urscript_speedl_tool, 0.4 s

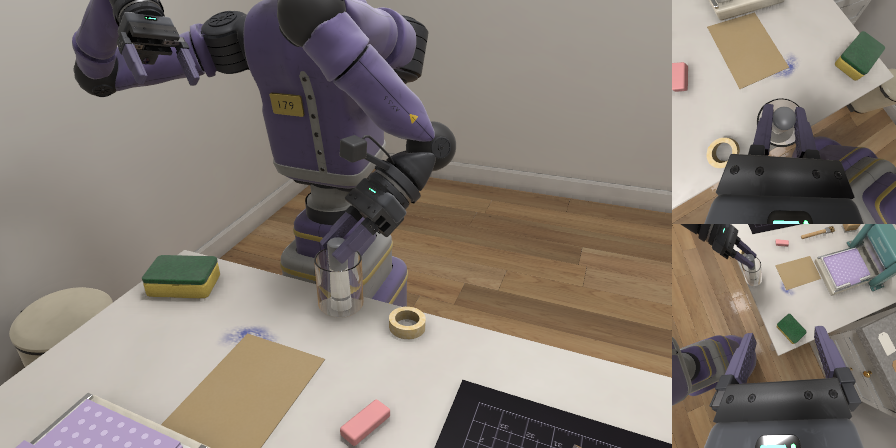R -245 174 753, 40 64 -66, -70 -25 -67, 68. L -20 366 588, -72 57 -39, -48 0 88, 24. Camera 459, -3 49 87, 100 6 0

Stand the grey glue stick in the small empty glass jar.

speedl(in_tool([0.000, 0.001, 0.000, 0.00, 0.00, 0.00]), a=5) # right
rq_move(0) # right
speedl(in_tool([-0.001, -0.001, 0.001, 0.00, 0.00, 0.00]), a=5) # left
rq_move(1) # left
